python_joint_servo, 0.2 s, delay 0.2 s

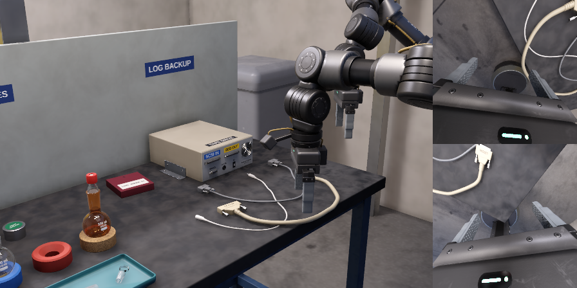R joints 136 24 -118 125 -60 30 -172, 423 -174 143, 0 0 -100, 0 -100 0, 110. L joints 115 20 -111 79 -83 25 146, 596 215 108, 0 0 -100, 0 -100 0, 110. Torso joints 571. Camera 760 1224 575, 2 -95 -32, -100 -2 -2
right.servo_j([2.375, 0.425, -2.062, 2.176, -1.053, 0.526, -3.004])
right.gripper.move(0.110)
left.servo_j([2.003, 0.356, -1.936, 1.379, -1.451, 0.435, 2.545])
left.gripper.move(0.110)
torso.move(0.571)

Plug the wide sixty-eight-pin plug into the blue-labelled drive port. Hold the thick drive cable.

right.servo_j([2.387, 0.425, -2.062, 2.169, -1.056, 0.542, -3.011])
left.servo_j([2.013, 0.354, -1.934, 1.373, -1.460, 0.444, 2.539])
torso.move(0.550)
